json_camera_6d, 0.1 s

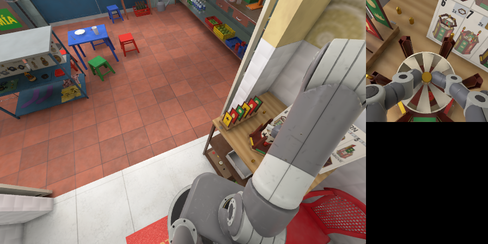R 550 50 833, 35 -11 93, 85 45 -27, 11, tips 0 -19 175, 30 95 176, 0 15 178, -30 96 176. Base. Camera 924, -1 -51 -86
{"arm": {"position": [0.550, 0.050, 0.833], "rotation": [0.391, -0.886, -0.250, 0.851, 0.452, -0.268], "gripper": 0.011, "thumb": [0.000, -0.019, 0.175], "index": [0.030, 0.095, 0.176], "middle": [0.000, 0.015, 0.178], "ring": [-0.030, 0.096, 0.176]}, "base": [0.000, 0.000, 0.000]}

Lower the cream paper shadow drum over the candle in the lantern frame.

{"arm": {"position": [0.550, 0.052, 0.837], "rotation": [0.392, -0.885, -0.251, 0.851, 0.452, -0.268], "gripper": 0.000, "thumb": [0.000, -0.012, 0.173], "index": [0.030, 0.095, 0.176], "middle": [0.000, 0.005, 0.174], "ring": [-0.030, 0.095, 0.176]}, "base": [0.000, 0.000, 0.000]}
